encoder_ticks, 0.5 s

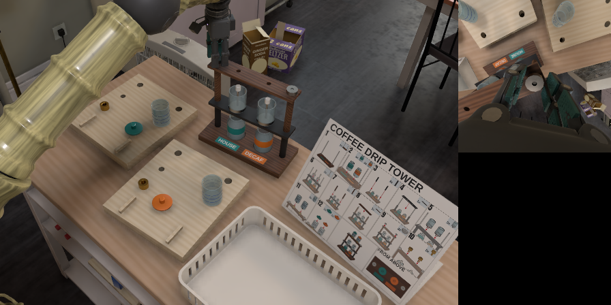R joints 126 25 18 71 -34 -61 -117, 909 -397 1175, 1 -1 -100, 81 58 0, 41. Torso joints 815. Base. Camera -210 -840 2089, 63 22 -75, 35 -94 2
3481,2338,2250,2857,1656,1358,715,41,815,0,0,2048

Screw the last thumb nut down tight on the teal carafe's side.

3453,2395,2355,2856,1542,1313,181,41,815,0,0,2048
